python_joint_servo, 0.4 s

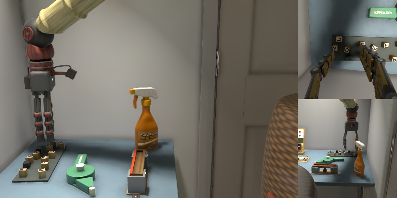R joints 34 46 44 29 0 61 -30, 666 -429 72, -1 0 -100, 7 100 0, 68. Torso joints 127. Base. Camera 542 492 381, -18 -95 -24, -98 19 -1
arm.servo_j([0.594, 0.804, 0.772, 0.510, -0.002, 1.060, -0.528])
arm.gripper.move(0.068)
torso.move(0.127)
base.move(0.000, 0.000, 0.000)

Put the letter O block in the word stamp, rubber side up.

arm.servo_j([0.593, 0.808, 0.768, 0.509, -0.002, 1.063, -0.528])
arm.gripper.move(0.029)
